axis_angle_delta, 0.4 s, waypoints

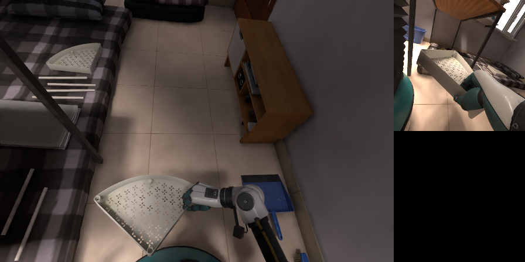R 386 -113 346, -8 43 -90, 56 77 31, 0, tips 16 42 124, 19 55 126, 3 50 124, -12 46 121, -28 50 110. Base. Head -16 31. Camera 316 -29 1019, 46 -24 -85, -25 -96 14

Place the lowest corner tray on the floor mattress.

position: 0.0 0.0 0.0; rotation: 0.93 -0.38 -0.03 0.3; thumb: 0.3 3.1 -1.6; index: 0.1 -2.2 -1.0; middle: 0.2 -0.7 -0.4; ring: 0.0 -0.2 -0.1; little: 0.0 0.0 0.0
base: 1.2 -0.4 0.3
